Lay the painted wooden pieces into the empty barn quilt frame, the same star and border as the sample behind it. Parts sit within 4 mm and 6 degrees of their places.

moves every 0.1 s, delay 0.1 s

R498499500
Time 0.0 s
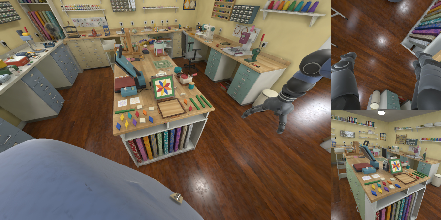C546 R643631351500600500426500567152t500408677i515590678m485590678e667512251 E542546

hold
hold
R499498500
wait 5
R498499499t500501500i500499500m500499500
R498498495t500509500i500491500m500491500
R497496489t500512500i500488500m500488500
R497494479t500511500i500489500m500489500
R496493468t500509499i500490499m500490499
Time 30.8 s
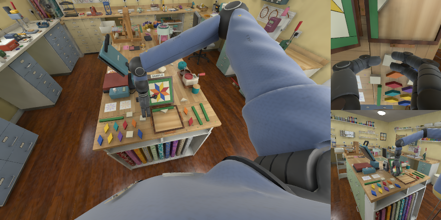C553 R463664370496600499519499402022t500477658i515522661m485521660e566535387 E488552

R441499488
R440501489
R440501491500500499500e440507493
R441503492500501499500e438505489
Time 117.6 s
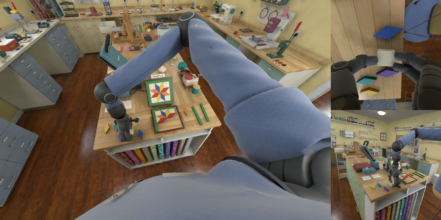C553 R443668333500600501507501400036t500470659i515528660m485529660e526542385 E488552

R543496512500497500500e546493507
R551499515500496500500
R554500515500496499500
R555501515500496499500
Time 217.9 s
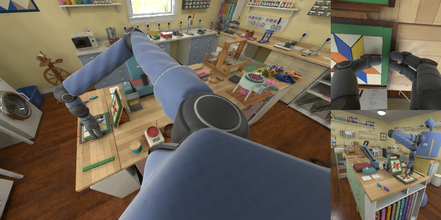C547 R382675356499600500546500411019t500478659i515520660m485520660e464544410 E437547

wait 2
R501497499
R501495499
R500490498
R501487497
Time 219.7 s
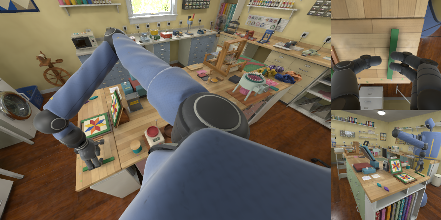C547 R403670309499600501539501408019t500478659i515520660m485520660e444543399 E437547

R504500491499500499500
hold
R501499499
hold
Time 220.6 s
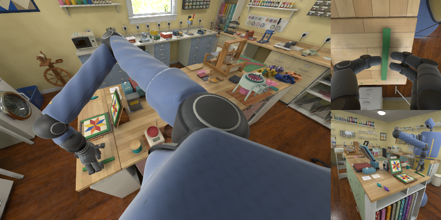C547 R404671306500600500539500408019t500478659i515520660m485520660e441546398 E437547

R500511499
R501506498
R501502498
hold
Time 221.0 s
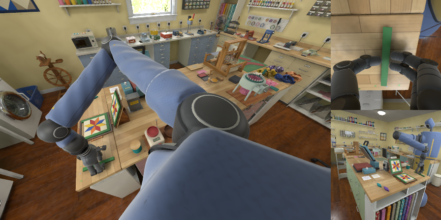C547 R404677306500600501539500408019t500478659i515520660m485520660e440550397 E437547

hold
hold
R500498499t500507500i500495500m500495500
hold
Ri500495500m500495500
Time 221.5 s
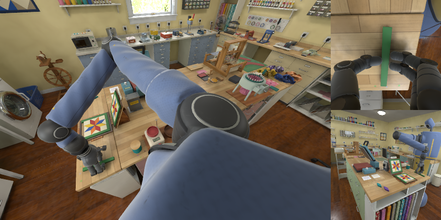C547 R404677306500600501539501408014t500481659i515518660m485518660e440550397 E437547

Rt500499499i500499499m500499499
Rt500501498i500498498m500498498
Rt500502497i500497498m500497498
R500497499t500503498i500498499m500498499
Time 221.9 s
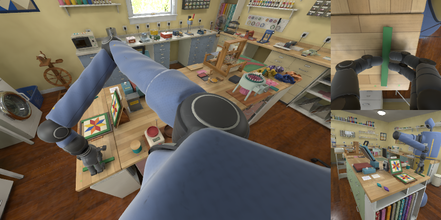C547 R404677306500600501539501408012t500482659i515516660m485516660e440550397 E437547

R500494499
R500490499
R500484499
R496481503500504500500e506486503
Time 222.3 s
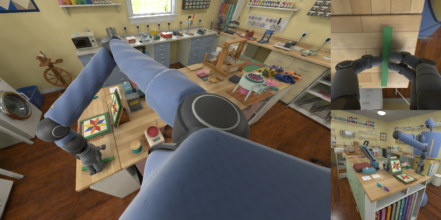C547 R403675306500600501539501408012t500482658i515516660m485516660e440548397 E437547

R489483510500510500500e509486505
R478488520500517500500
R467494530500526500500
R459497536500532500500
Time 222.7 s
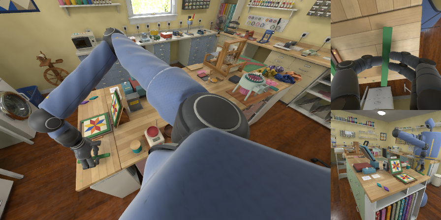C547 R396668313500600500519500402012t500482658i515516660m485516660e443543399 E437547

R457499538500534500500e509503506
R456500540500535500500e506503504
R456500539501535501500e504506504
R456500539501535501500e500506501
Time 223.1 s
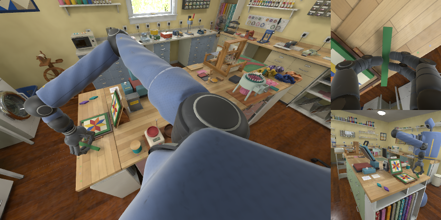C547 R379668328501600499473500404012t500482658i515516660m485516660e447544401 E437547

R456500539501535501500e492494494
R457500538501533501500e489493492
R460498535501531501500e491501494
R469499527501525501500e492508495
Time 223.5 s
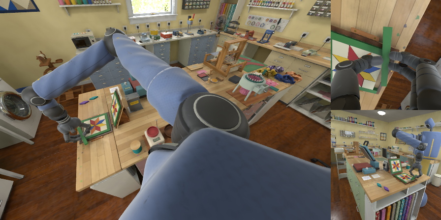C547 R358670349501600499424500435012t500482658i515516660m485516660e444543399 E437547

R480499517501517501500e496507498
R490499509501509501500e498504499
R497499502501503501500
hold
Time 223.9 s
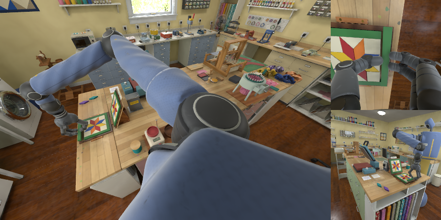C547 R350669356500600499411500454012t500482658i515516660m485516660e442544397 E437547

hold
hold
R501501500
R501503502501500501500
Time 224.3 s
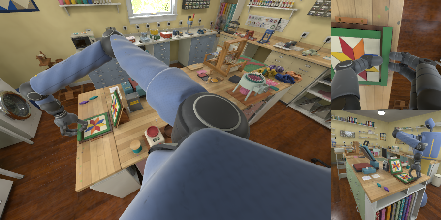C547 R350669356500600500411500454012t500482658i515516660m485516660e442544398 E437547

R501505502
R502506502
R502505501
R501503500
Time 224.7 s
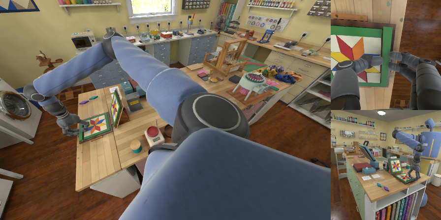C547 R350672357499600501411500454012t500482658i515516660m485516660e442546398 E437547

R501501501
R501500502
R501500501
R501501500
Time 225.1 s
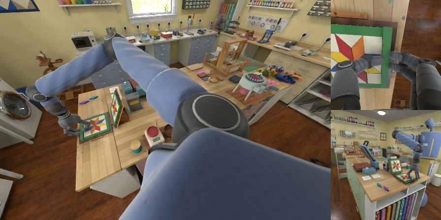C547 R350673358499600501411499454012t500482658i515516660m485516660e443547398 E437547

R501501499
R501500499
hold
hold
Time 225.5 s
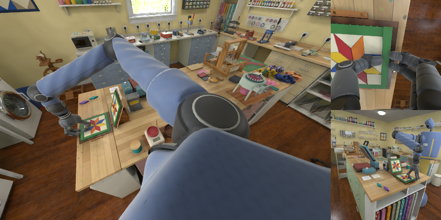C547 R351674359499600501411499454012t500482658i515516660m485516660e443547399 E437547

hold
Rt500502499i500499500m500499500
Rt500499500i500499500m500499500
Rt500498500i500502500m500502500
Rt500497500i500503500m500503500
Rt500497500i500504500m500504500
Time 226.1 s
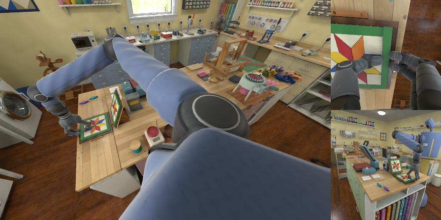C547 R351674359499600501411499454012t500481658i515516660m485516660e443547399 E437547

Rm500503500
hold
Ri500501500
hold
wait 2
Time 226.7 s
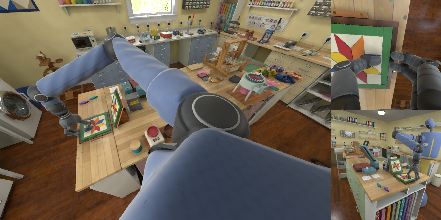C547 R351674359499600501411499454020t500478658i515521660m485520660e443547399 E437547

R500497499t500492500i500508500m500508500
R500494499t500485502i500516503m500517503
R501489498t500482510i500524516m500524516
R502484499t500482516i500518515
R506475501i500510511m500510511e507486504
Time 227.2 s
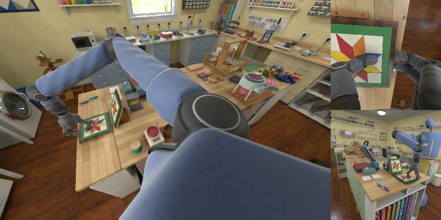C547 R351672359499600501411499454047t500465661i515535665m485535665e444546399 E437547

R512466502i500503503m500502503e514481508
R519456505t500496503i500501501m500500501e522478512
R525450507t500499501e526476513
R525449508t500500499e527474512
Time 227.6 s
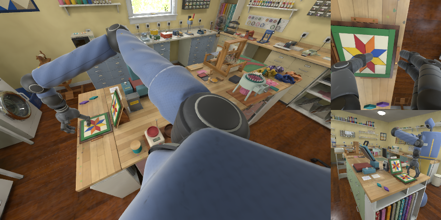C547 R355661360499600501411499454069t500454676i515545676m485545676e450538402 E437547

R523453507e524475509
R517466504e516477504
R510479502e508477499
R504490500e503485498
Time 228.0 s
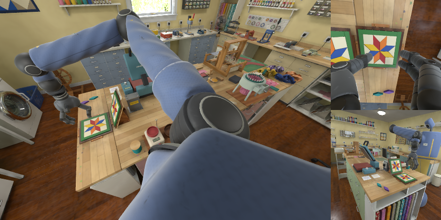C547 R365639364498600501411498454070t500453675i515546676m485545676e461526407 E437547

hold
hold
hold
hold
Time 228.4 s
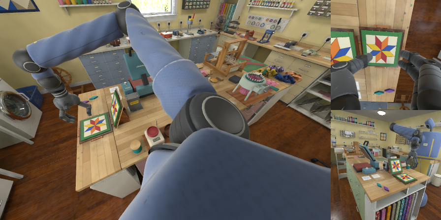C547 R366637364499600500411499454070t500453675i515546676m485545676e462522406 E437547

hold
hold
hold
hold
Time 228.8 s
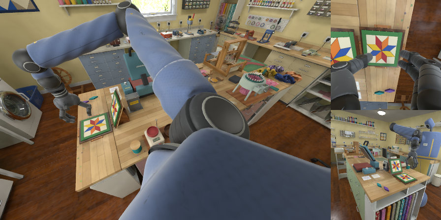C547 R366637364499600500411499454070t500453675i515546676m485545676e462522406 E437547

hold
hold
hold
hold
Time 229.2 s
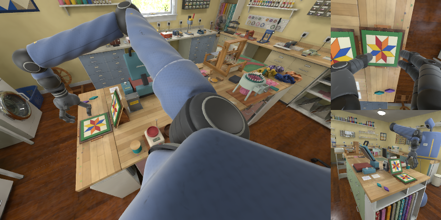C547 R366637364499600500411499454070t500453675i515546676m485545676e462522406 E437547

done
